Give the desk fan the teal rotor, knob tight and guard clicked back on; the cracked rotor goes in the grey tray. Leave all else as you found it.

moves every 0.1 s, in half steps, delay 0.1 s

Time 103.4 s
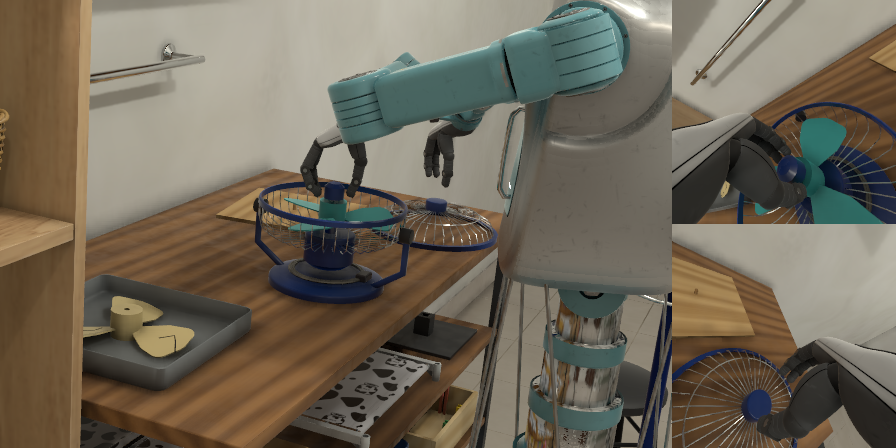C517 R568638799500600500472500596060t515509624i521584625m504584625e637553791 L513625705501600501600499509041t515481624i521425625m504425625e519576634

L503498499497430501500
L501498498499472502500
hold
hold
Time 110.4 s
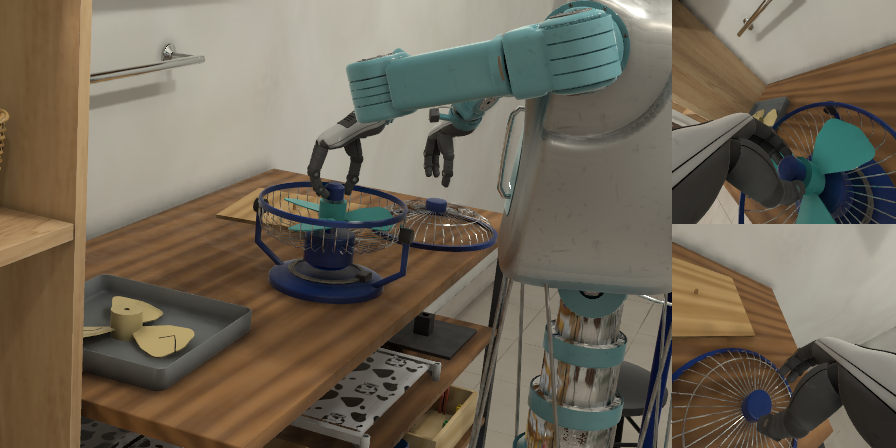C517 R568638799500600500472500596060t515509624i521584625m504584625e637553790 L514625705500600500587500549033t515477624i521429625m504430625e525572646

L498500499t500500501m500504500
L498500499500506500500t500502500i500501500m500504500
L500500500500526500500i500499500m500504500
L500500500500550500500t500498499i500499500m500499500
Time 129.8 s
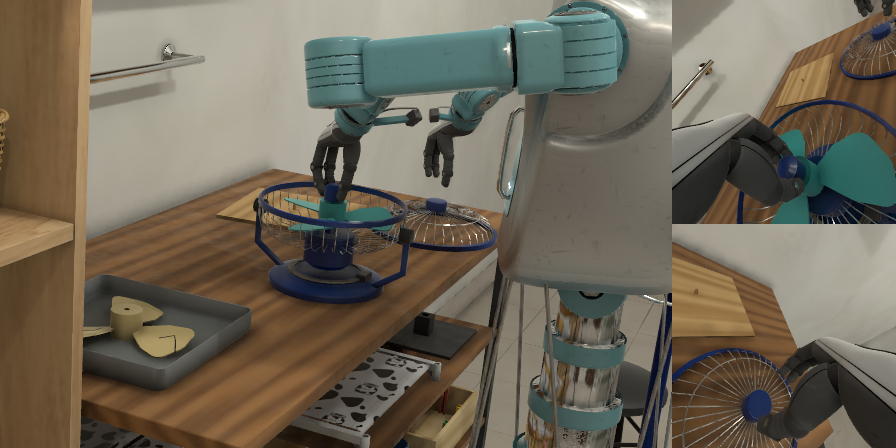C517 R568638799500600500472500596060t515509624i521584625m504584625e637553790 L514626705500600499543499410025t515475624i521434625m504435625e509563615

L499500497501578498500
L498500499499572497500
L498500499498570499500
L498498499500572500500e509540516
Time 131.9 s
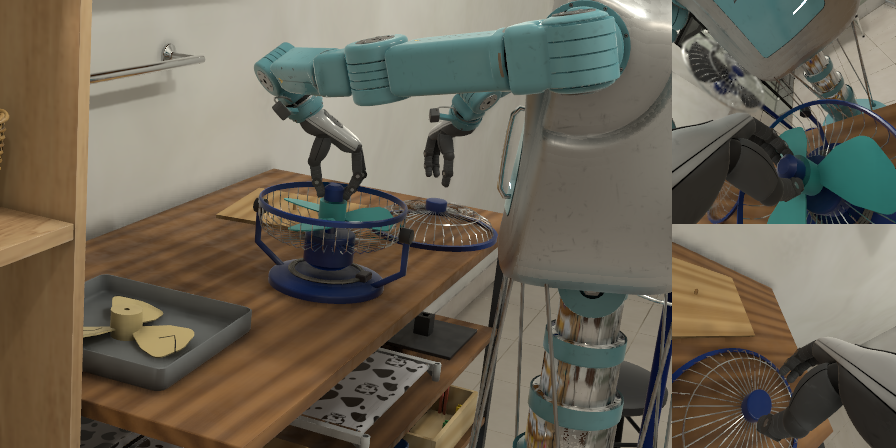C517 R568638799500600500472500596060t515509624i521584625m504584625e637553790 L513626705500600501401500490025t515474624i522433625m504435625e524565647

L498498499496474499500t500501500i500499500m500499500
L498500499498450499500m500499500
L499500497500422500500t500502500i500499500m500499500
L501498498498402499500t500502500i500499500m500498500e452516379
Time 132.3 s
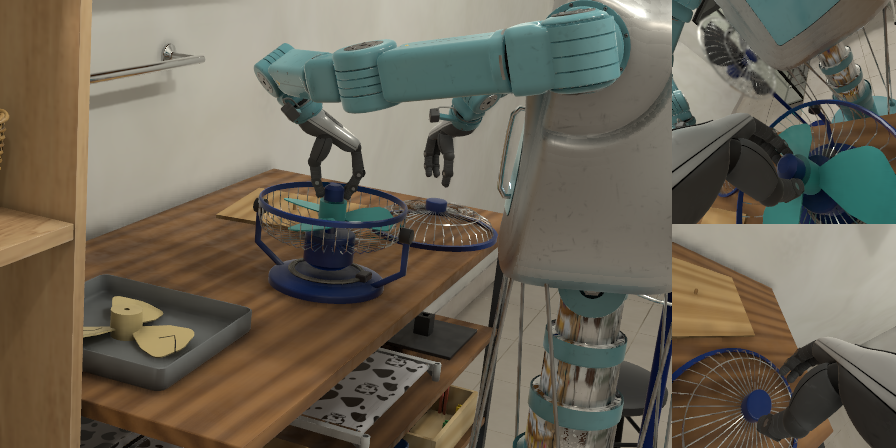C517 R568638799500600500472500596060t515509624i521584625m504584625e637553791 L513626705499600500406499467029t515475624i522431626m504433625e520567641

L501498498501394498500t500504500i500497500m500497500
L500500500501394498500t500504500i499495499m500493499
L500500500501400498500i499495499m500493499e480482425
L502500501501408496500t500502500i499497499m500496500
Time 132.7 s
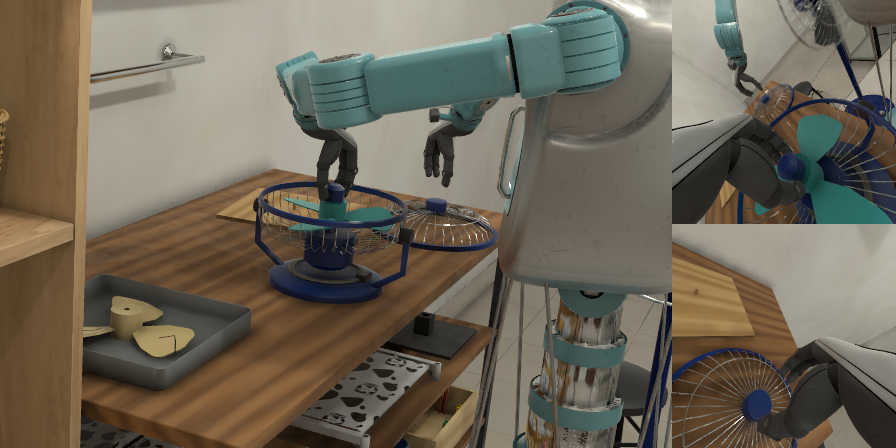C517 R568638799500600500472500596060t515509624i521584625m504584625e637553791 L513626705499600499452498412037t515479624i522427625m504428625e511569618

L504500499503416499500i499500500e496506463
L504500499503414499500i500501500e504530476
L500500500503412499500
L497498501500406500500
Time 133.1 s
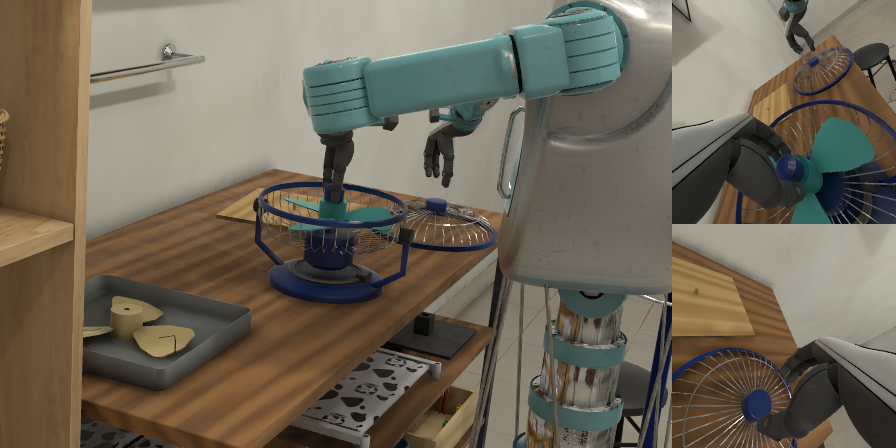C517 R568638799500600500472500596060t515509624i521584625m504584625e637553791 L514626705500600499512499401040t515480624i521425625m504425625e510569610

L499498504500396500500
L499498504502388501500
L499500502501384503500
L500500500499382502500e539530593
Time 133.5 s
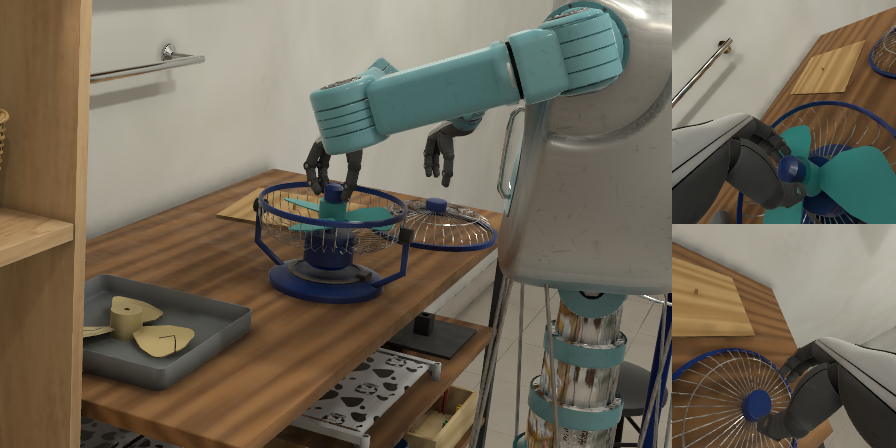C517 R568638799500600500472500596060t515509624i521584625m504584625e637553791 L513626705501600500576499435040t515480624i521425625m504425625e513576616

L500500500499382502500e543514600
L500502500498382499500e538482603
L500502500498382499500e533456603
L500498500497398501500e530450589
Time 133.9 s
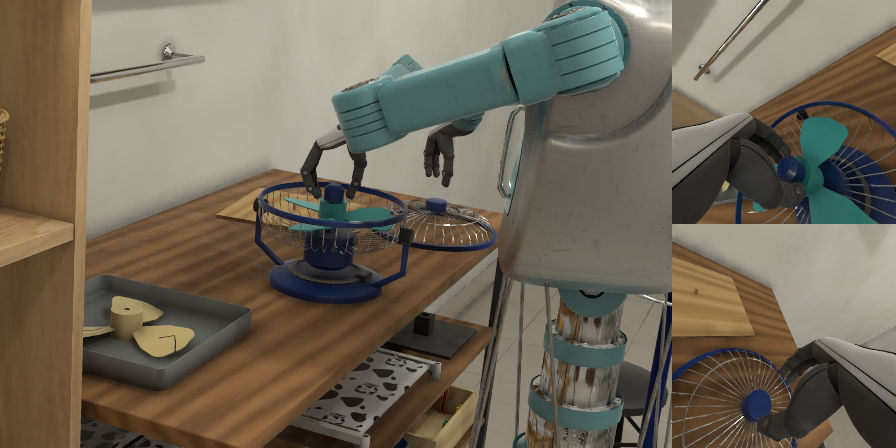C517 R568638799500600500472500596060t515509624i521584625m504584625e637553791 L513626705501600501599499514040t515480624i521425625m504425625e521579634

L503498499497440501500
L501498498499478502500
hold
hold
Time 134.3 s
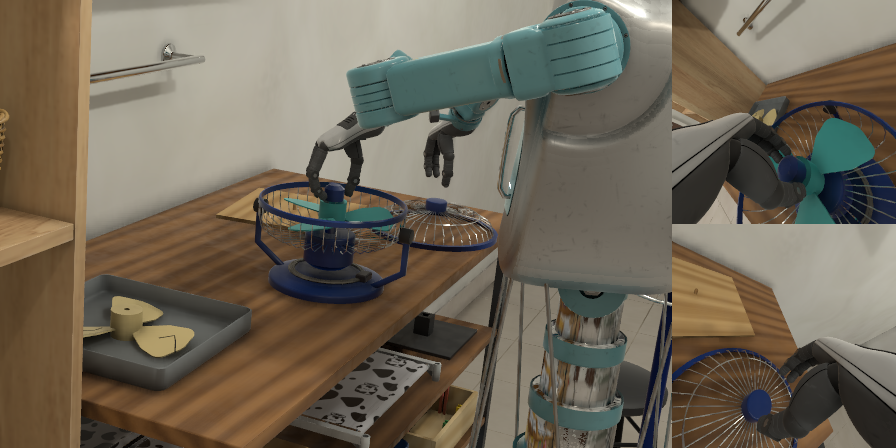C517 R568638799500600500472500596060t515509624i521584625m504584625e637553791 L513626705500600500587500550040t515480624i521425625m504425625e526573646

Lt500499500m500501500
Lt500495500i500504500m500505500
L500500500500502500500
Li500504500m500505500
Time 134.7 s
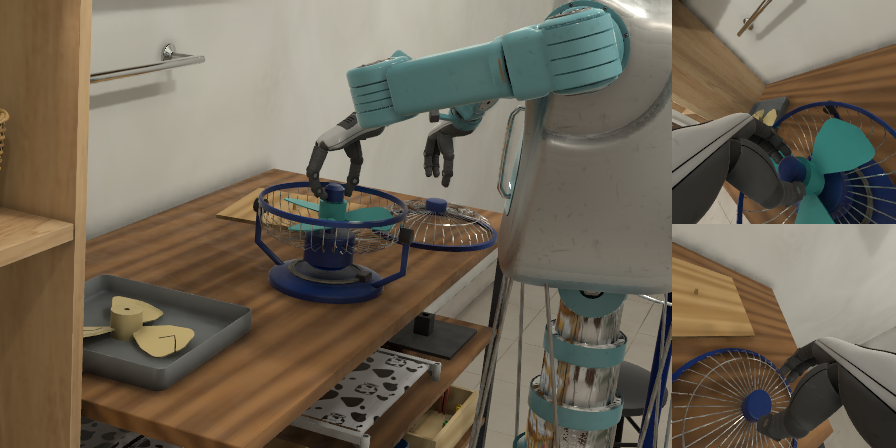C517 R568638799500600500472500596060t515509624i521584625m504584625e637553790 L513626705500600500587500549034t515477624i521428625m504429625e526573646

Lt500501500i500504500m500505500
L498500499500504500500t500502500i500504500m500505500
L498500499500524500500i500504500m500505500
L500500500500546500500i500504500m500505500e473486469
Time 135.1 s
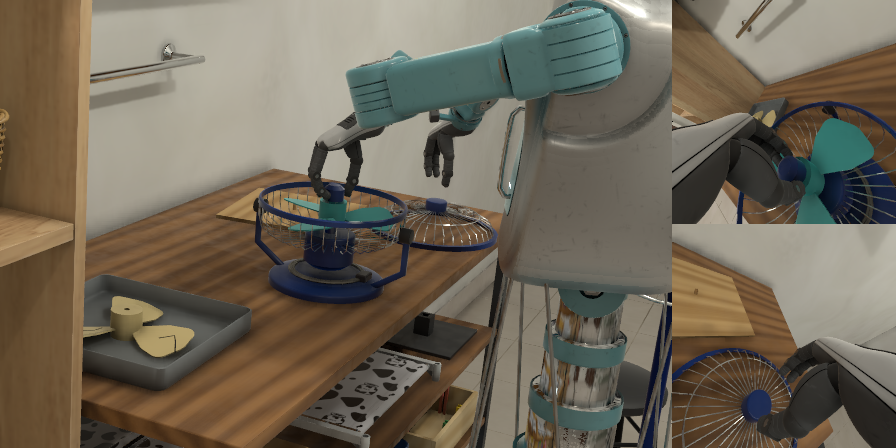C517 R568638799500600500472500596060t515509624i521584625m504584625e637553791 L513626705500600500589500546031t515478624i521432625m504434625e525573646

L500500500500576500500t500497500i500501500m500501500
L499502502501600498500t501490499i500504499m500502499
L502500501499614497500t501484497i499508498m500503498e454492407
L500500500500616500500t501482496i499511497m500505498
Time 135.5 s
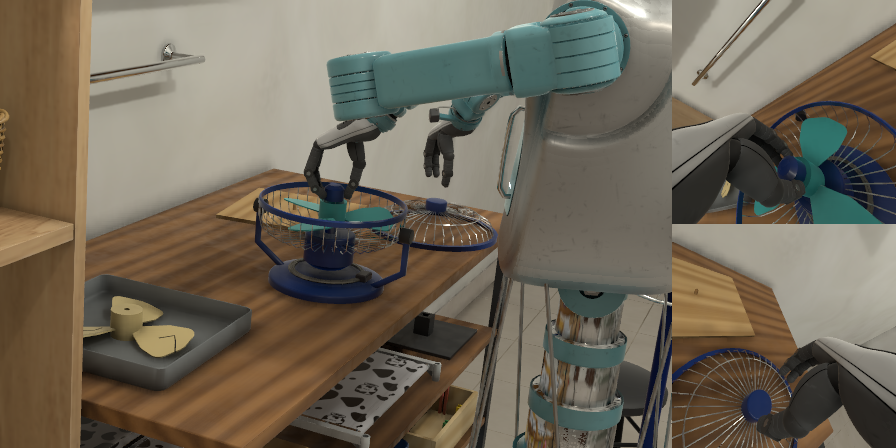C517 R568638799500600500472500596060t515509624i521584625m504584625e637553790 L513626705500600500599500489027t515477624i521433625m504436625e518570635

L500500500500616500500m501506498
L500500500501614498500t501482495i500513496m501508497e471464420
L500500500499610497500
L501500498499604497500
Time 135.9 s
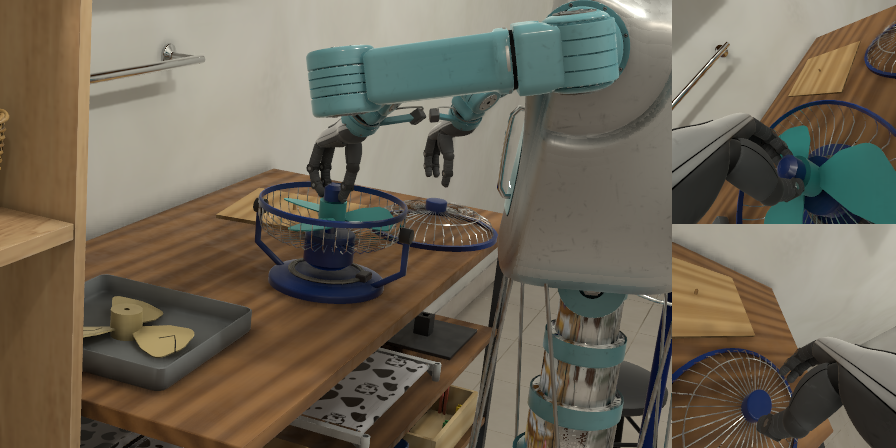C517 R568638799500600500472500596060t515509624i521584625m504584625e637553790 L513626705500600499559500419025t516475624i521433625m504436625e510566617

L501500498501592498500
L501500498501580498500
L498500499499572497500
L498500499498570499500
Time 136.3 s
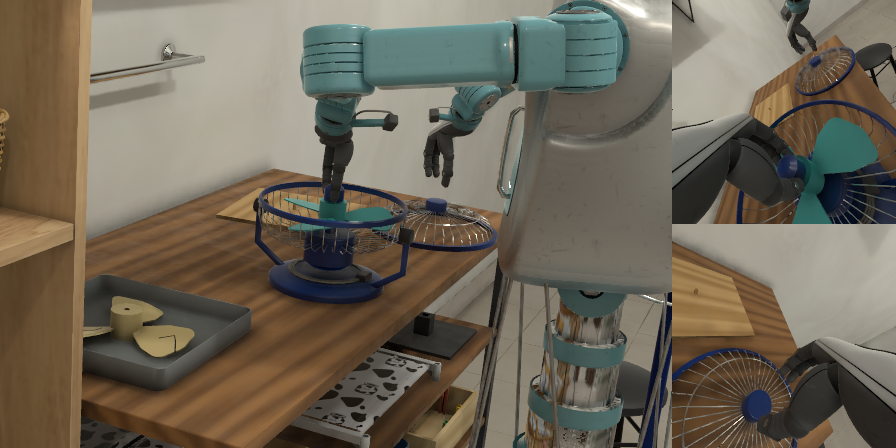C517 R568638799500600500472500596060t515509624i521584625m504584625e637553791 L513626705500600500499500400025t515474624i522433625m504436625e508559612

L498498499498572499500
L498498499498576499500e516554533
L499500497498584499500
L499500497499600497500
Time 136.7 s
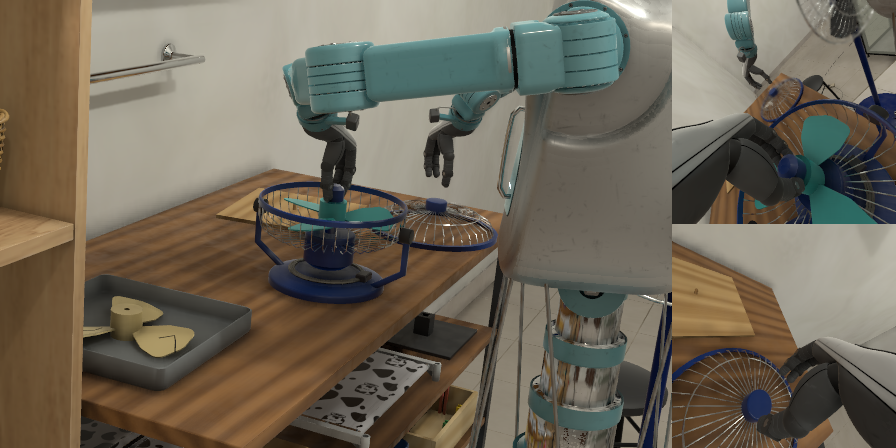C517 R568638799500600500472500596060t515509624i521584625m504584625e637553790 L513626705499600500448500414025t516474624i522433625m504436625e510564616

L499500497497604497500
L499498497498594499500t499484496i499514496
L499498497498584499500
L499498497498566499500
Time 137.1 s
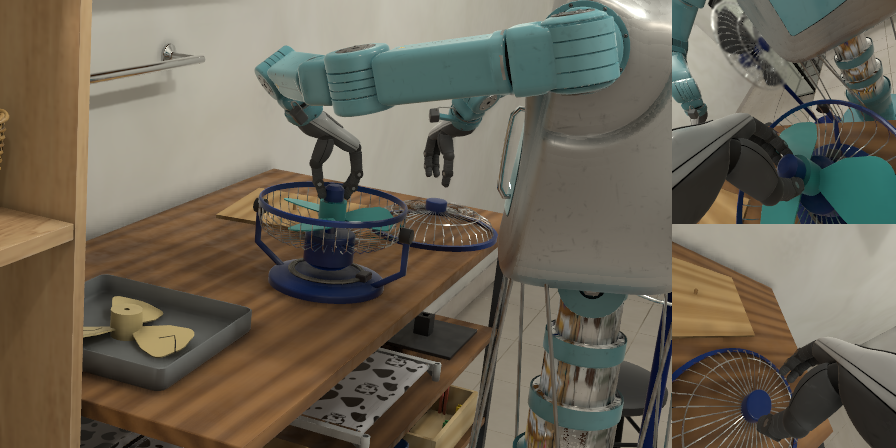C517 R568638799500600500472500596060t515509624i521584625m504584625e637553790 L513626705500600501406500467025t516474624i522433625m504436625e517568635

L499498497497534501500
L499498497497510501500
hold
hold
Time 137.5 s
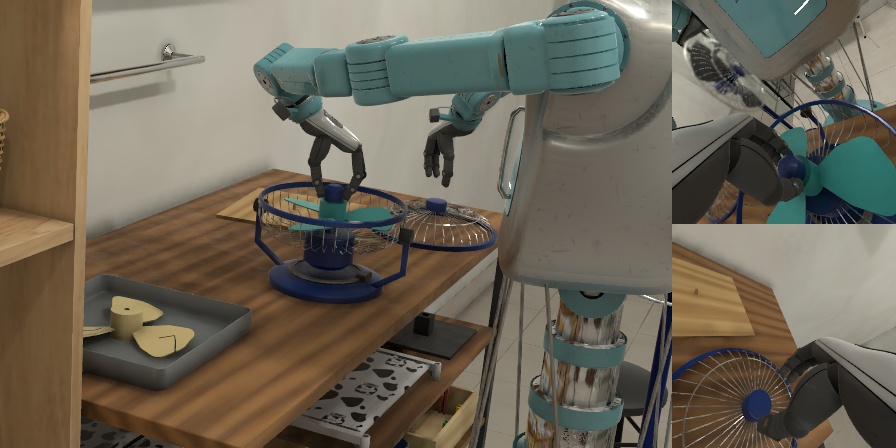C517 R568638799500600500472500596060t515509624i521584625m504584625e637553791 L514626705500600501401500489025t515474624i522433625m504436625e524566648

L500500500500500500500
hold
hold
hold
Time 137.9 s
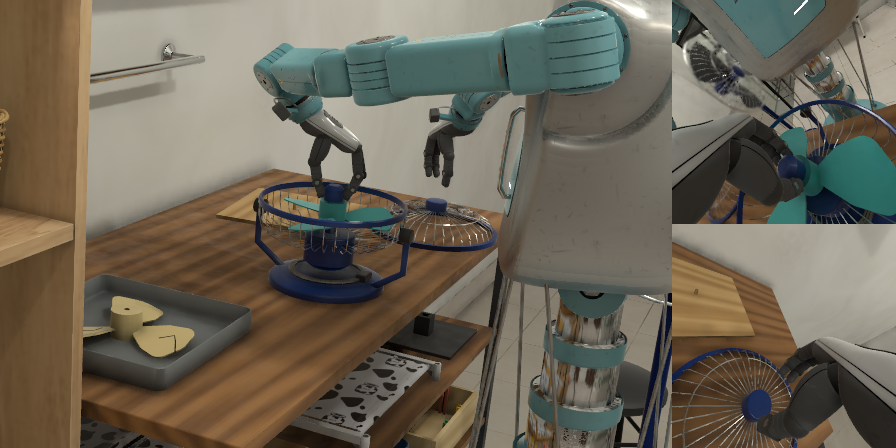C517 R568638799500600500472500596060t515509624i521584625m504584625e637553790 L514626705500600501401500490025t515474624i522433625m504436625e524566648

L498498499t501485496i499512497m500507498
L499498497496494501500t500493499i500506499m500503499
L498498499496474501500t500501500i500499500m501500500
L498498499497452501500t500501500m500499500
L497500497500422500500t500502500i500498500m500498500
L499500497500400500500t500502500i500498500e449516376
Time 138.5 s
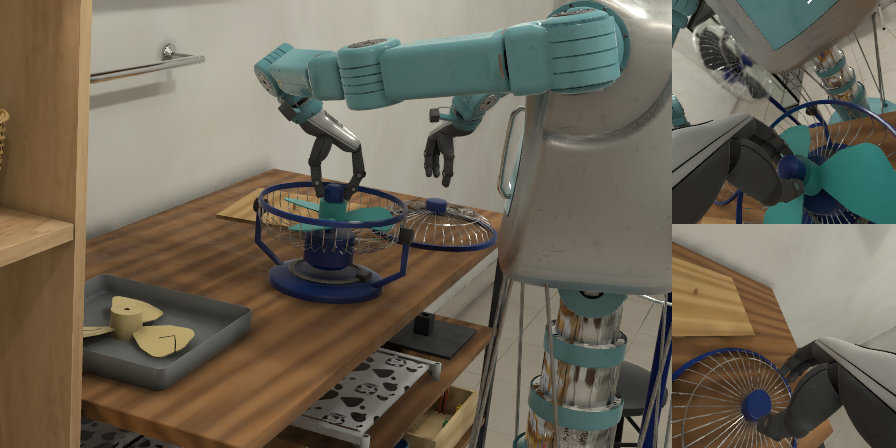C517 R568638799500600500472500596060t515509624i521584625m504584625e637553791 L513626706499600500404499474028t514476624i522431625m504434626e520567641

L501498498501392498500t500504500i500497500m500497500
L501498498501394498500t500504500i499495500m500492499
L500500500501400498500t501503500i499495500m500492499
L502500501501410496500i499497500m500495500
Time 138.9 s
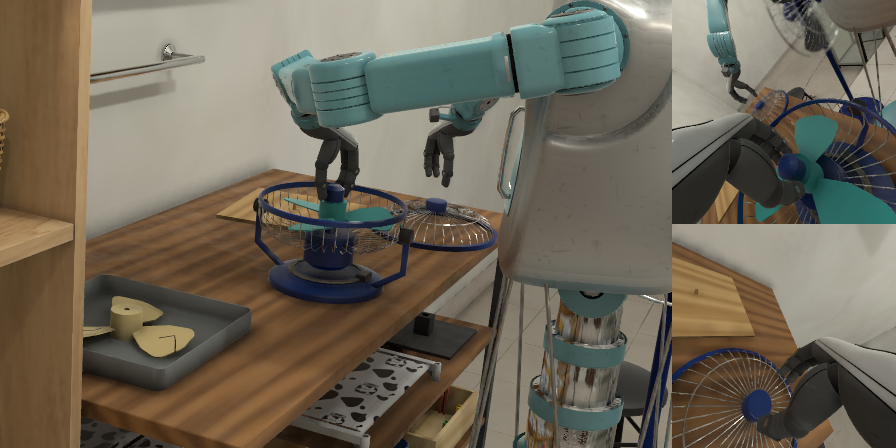C517 R568638799500600500472500596060t515509624i521584625m504584625e637553790 L513626705498600499453498412038t514480624i521426626m504428625e510568615

L504500499503416499500i500501500m500499500e496504463
L504500499503416499500m500501500
L502500501503414499500
L497500501500410500500
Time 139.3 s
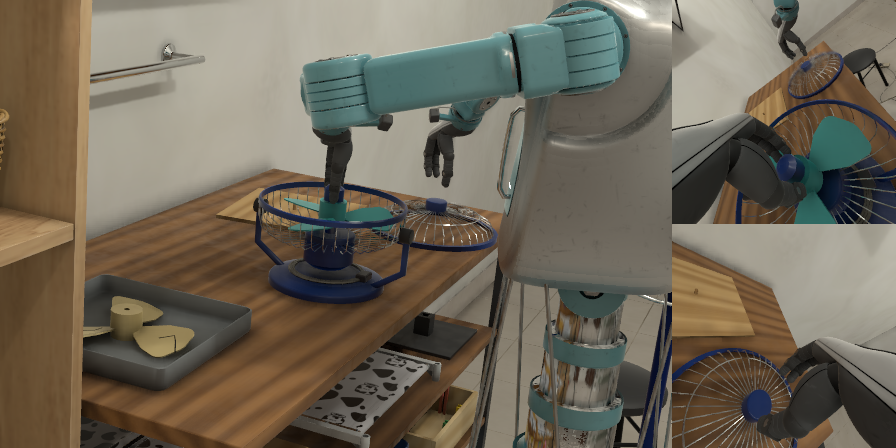C517 R568638799500600500472500596060t515509624i521584625m504584625e637553790 L514626705500600499504499400040t515480624i521425626m504425625e510569610

L499500502500400500500
L499498504502388501500
L499498502501384503500
L497498501499382502500
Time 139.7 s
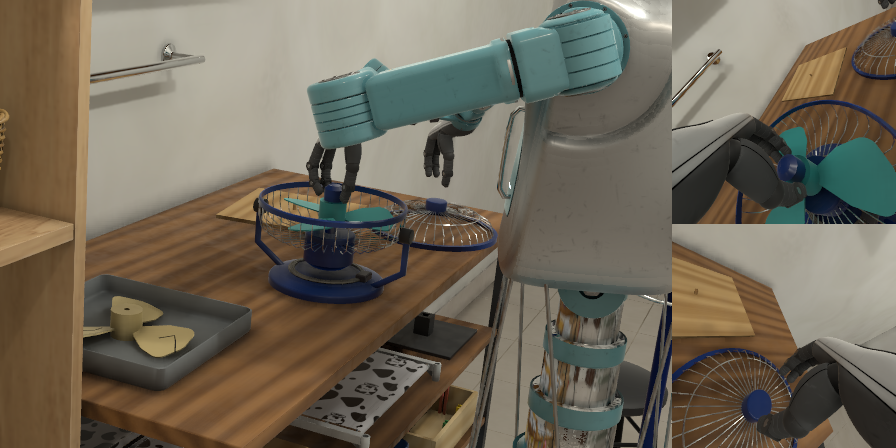C517 R568638799500600500472500596060t515509624i521584625m504584625e637553790 L514626705501600500568499426040t515480624i521426626m504425625e513576615

L500500500497382501500e544520598
L502502501498382499500e536486602
L502502501497384501500e531456602
L501500498497394501500e532450590
